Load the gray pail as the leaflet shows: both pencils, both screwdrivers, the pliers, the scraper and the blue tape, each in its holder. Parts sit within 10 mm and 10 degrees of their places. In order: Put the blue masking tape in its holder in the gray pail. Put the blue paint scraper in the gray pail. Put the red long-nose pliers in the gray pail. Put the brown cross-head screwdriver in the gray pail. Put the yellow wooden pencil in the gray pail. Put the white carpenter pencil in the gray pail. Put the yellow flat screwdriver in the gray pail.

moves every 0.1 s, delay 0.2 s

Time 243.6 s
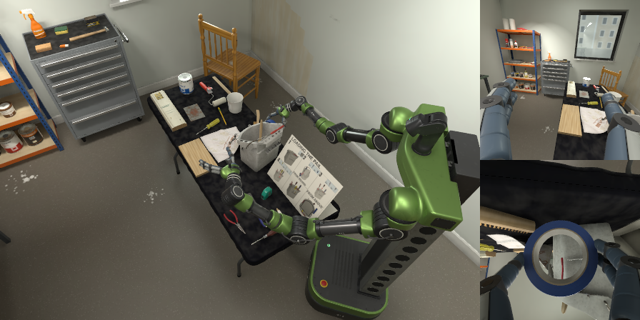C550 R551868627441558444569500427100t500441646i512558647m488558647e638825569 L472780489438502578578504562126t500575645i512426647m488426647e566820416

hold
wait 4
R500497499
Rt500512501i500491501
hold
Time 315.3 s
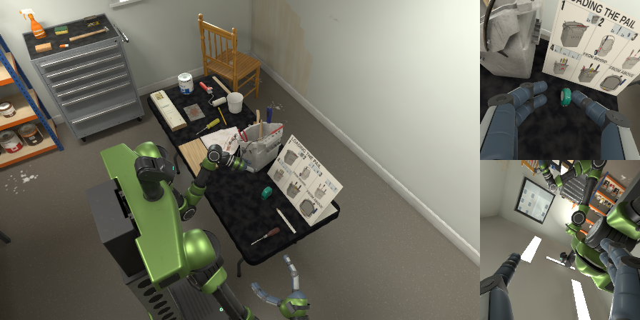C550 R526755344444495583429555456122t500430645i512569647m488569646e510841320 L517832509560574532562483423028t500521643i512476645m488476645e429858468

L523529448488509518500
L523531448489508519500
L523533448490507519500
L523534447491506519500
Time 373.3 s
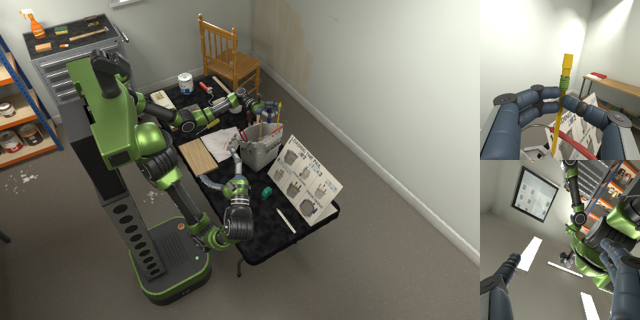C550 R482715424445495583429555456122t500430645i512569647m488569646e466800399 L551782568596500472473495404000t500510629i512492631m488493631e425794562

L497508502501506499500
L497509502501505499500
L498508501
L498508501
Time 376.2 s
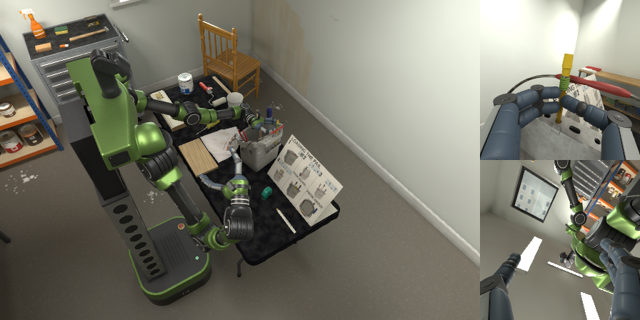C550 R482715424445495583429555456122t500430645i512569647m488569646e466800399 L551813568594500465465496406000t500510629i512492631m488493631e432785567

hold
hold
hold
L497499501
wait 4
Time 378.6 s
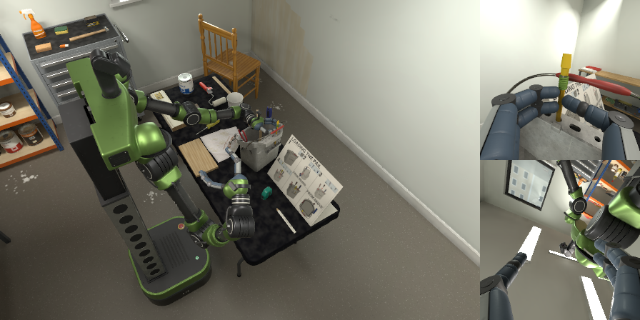C550 R479715426437476574426549453095t500443646i512556647m488555647e460808409 L551813569594500465465496406005t500512629i512490631m488491631e432785567

R497505502513489516500t500512492i500489495m500488492 L474490511i500499499
R498506500514489515500t500513487i500488490m500487486 L472484511
R501507498514490516500t500512487i500487485m500488487 L474474509
R503508496514490516500t500511491i500489488m500489492 L478465509
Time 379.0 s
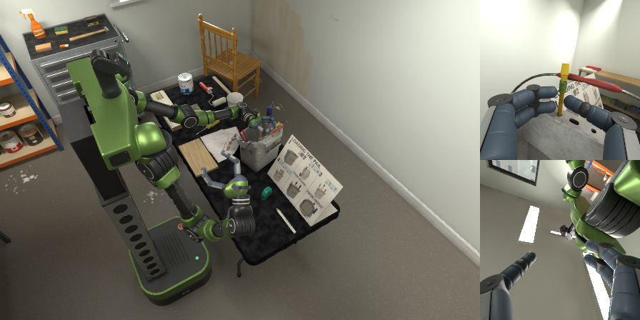C550 R478716427435453559424542450065t500459641i512542644m488539641e451814419 L545811571594500465465496406009t500514629i512488631m488488631e424794566

R505509494514491516500t500511496i500490493m500490497 L484459517502499498500
R506511493515491516500t500509498i500490498m500494499 L489458528503496495500
R508512492515492516500i500494499m500494499 L493464542505493493500
R510513492515492516500t500504500i500495500 L494471551506490491500
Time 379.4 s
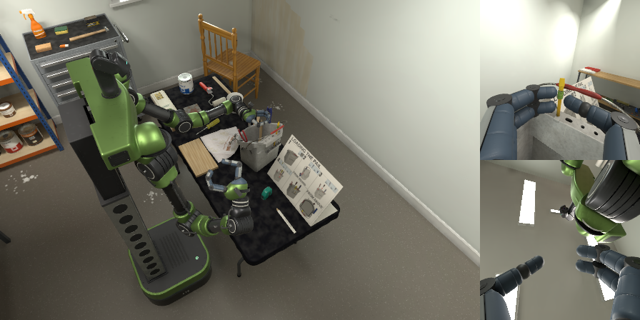C550 R480719425440432542423536448037t500473630i512528631m488526631e440818427 L539800576594500466466498406009t500514629i512488630m488488631e419798566

R511514491515492516500t500502499i500499499m500498499 L493479558508487490500
R512516489515493516500t500504498i500497499m500497499 L491484560508484490500
R513518488516493517500t500501500i500499500m500499500 L488488560507483491500
R515519487516494517500t500503499i500498500m500498500 L486489560505482493500
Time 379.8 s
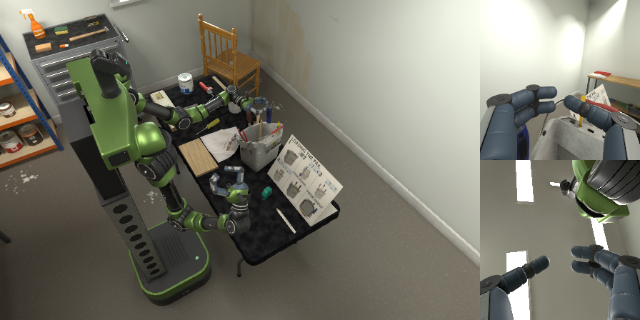C550 R484723422452415522421530446027t500478629i512523630m488522630e430820434 L537790593597492477478508403009t500514629i512488630m488488631e417796572

R516520486516494517500t500499501i500499501m500500501 L484490560504482495500
R517521485516494517500 L483490559502482497500
R518523485516494517500t500498501 L483490559500482499500
R518525485516494516500 L482490558497483501500
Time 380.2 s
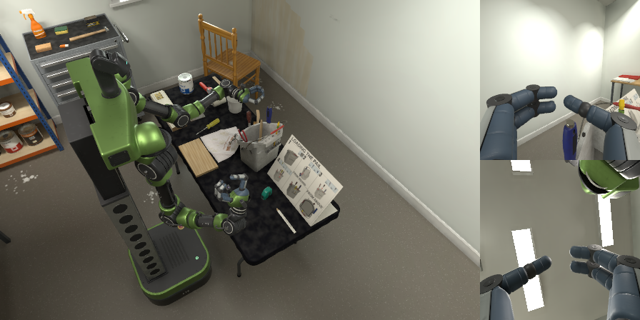C550 R490730417469405502420524445024t500480629i512521630m488521630e419820439 L532787615599486497499515401009t500514629i512488630m488488631e413796576

R519527484516494516500 L480490558495484503500
R520529483516495516500 L479492555493486504500
R521530483516495517500 L480495549492489504500
R521531483517495517500 L482499542491491504500
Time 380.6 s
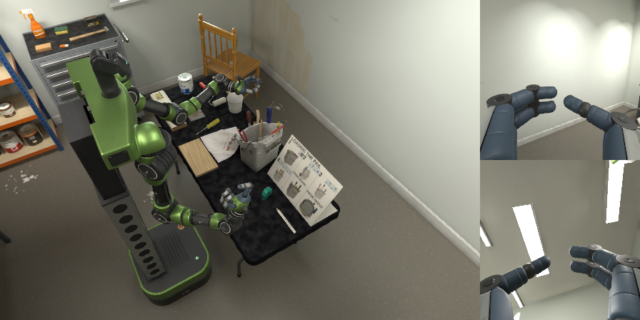C550 R497738411489402483420519444025t500478629i512521631m488521631e411819442 L526784636598487517518512402009t500514629i512488630m488487631e410796580

R521533483517495516500 L486501531492494504500
R522535483517495516500 L490502522493496504500
R522537484517494515500 L494501512
R523537484518494515500
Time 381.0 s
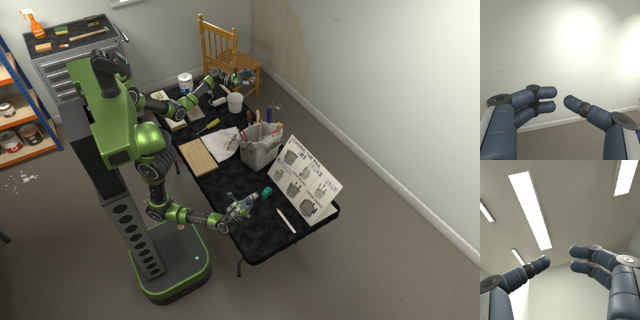C550 R506749405510407464420514442025t500478629i512521631m488521631e405818444 L520783650596494527528504404009t500514629i512488630m488487631e408794585

R523539484518495515500 L498499500500499500500
R523540485518495515500
R523541486518495515500
R521540487518495514500
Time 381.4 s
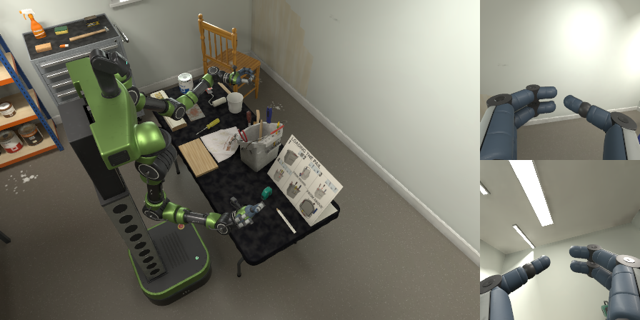C550 R514763400529420447421512440026t500478629i512521631m488521631e402817444 L519784652596497529529502404009t500514629i512488630m488488631e408794585

R515529491513497510500
hold
hold
hold
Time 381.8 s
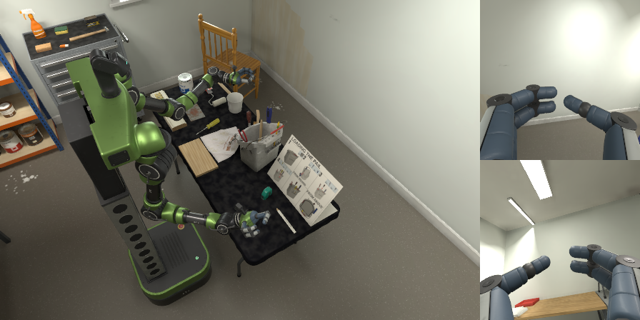C550 R522776396542436436422511438026t500478629i512521631m488521631e401817444 L519784652596497529529502404009t500514629i512488630m488488631e408794585

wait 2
L500499499
R500499498 L500499498
hold
R500500497 L500499498
hold
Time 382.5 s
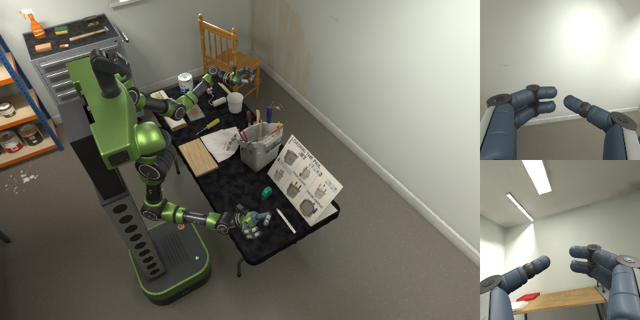C550 R522776396543437435422511438026t500478629i512521631m488521631e401817444 L519784652596496529529502404009t500514629i512488630m488488631e408794585

hold
hold
R507514496506498505500
R516530493513496509500
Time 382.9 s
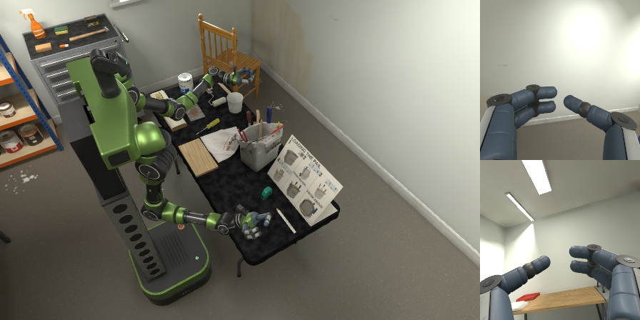C550 R522776395543437435422511438026t500478629i512521631m488521631e402817444 L520784652596497529529502404009t500514629i512488630m488487631e408794585

R522543492518495513500
R524546493519495513500
R524546495520496513500
R524547496520496513500
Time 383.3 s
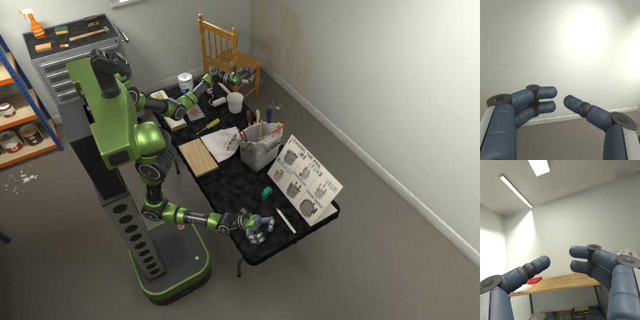C550 R529789393553454428424513436026t500478629i512521631m488521631e402818443 L519784652596497529529502404009t500514629i512488630m488488631e408794585

R523547498520496513500
R523548500520496513500
R523546502520496513500
R523547504521496513500
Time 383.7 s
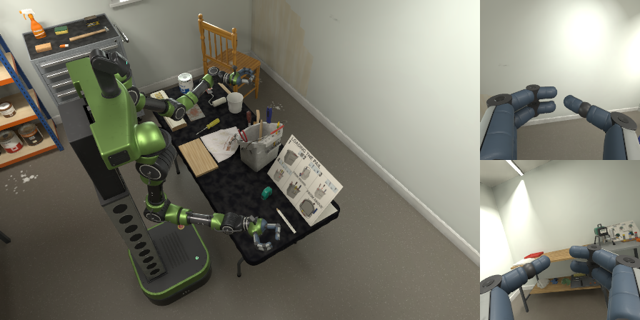C550 R537805392561481423425516436026t500478629i512521631m488521631e405818441 L520784652596497529529502404009t500514629i512488630m488488631e408794585

R523546507520496513500
R522546509521496513500
R522545512520497513500
R522544514521497513500
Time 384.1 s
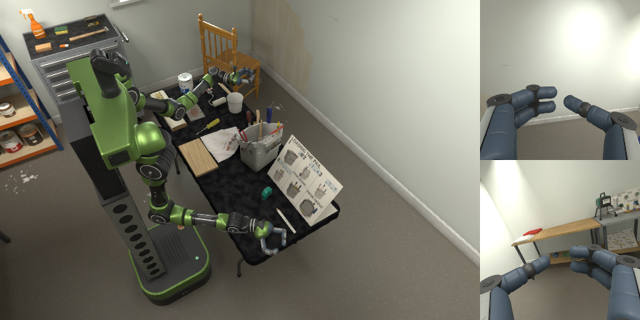C550 R546823394565509425425519437026t500478629i512521631m488521631e411819440 L520784652596497529529502404009t500514629i512488630m488488631e408794585

R521543517520497513500
R521541519520497513500
R520540521520498513500
R520538523520498513500
